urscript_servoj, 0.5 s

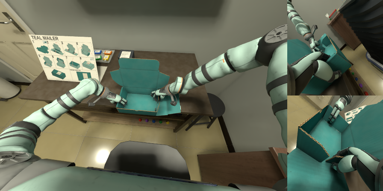R joints 108 35 -134 101 5 -5 105, 451 -53 17, -4 -7 -100, 40 91 -8, 15, tips 15 46 100, 22 53 104, 4 95 104. L joints 24 54 -28 110 110 -79 -31, 386 191 25, 0 -9 -100, -5 99 -9, 19, tips 15 -33 102, 17 -64 105, 4 -65 104. Torso joints 246. Base. Head 6 50. Camera 127 11 559, 54 6 -84, 10 -99 -1
servoj([1.8917, 0.6065, -2.3396, 1.7645, 0.0954, -0.0807, 1.8331]) # right
rq_move(207) # right
set_thumb([0.015, 0.046, 0.100]) # right
set_index([0.022, 0.053, 0.104]) # right
set_middle([0.004, 0.095, 0.104]) # right
servoj([0.4143, 0.9427, -0.4924, 1.9226, 1.9153, -1.3703, -0.5362]) # left
rq_move(193) # left
set_thumb([0.015, -0.033, 0.102]) # left
set_index([0.017, -0.064, 0.105]) # left
set_middle([0.004, -0.065, 0.104]) # left
set_torso([0.246])
set_base([0.000, 0.000, 0.0000])
set_head([0.1024, 0.8749])

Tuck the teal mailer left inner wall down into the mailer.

servoj([1.9006, 0.5586, -2.3760, 1.7296, 0.1096, -0.0448, 1.8408]) # right
rq_move(254) # right
set_thumb([0.023, 0.066, 0.085]) # right
set_index([0.017, 0.035, 0.096]) # right
set_middle([0.004, 0.089, 0.106]) # right
servoj([0.4234, 0.9454, -0.4919, 1.9212, 1.9240, -1.3731, -0.5310]) # left
rq_move(255) # left
set_thumb([0.017, -0.062, 0.086]) # left
set_index([0.017, -0.046, 0.101]) # left
set_middle([0.004, -0.059, 0.103]) # left
set_base([0.000, 0.000, -0.0005])
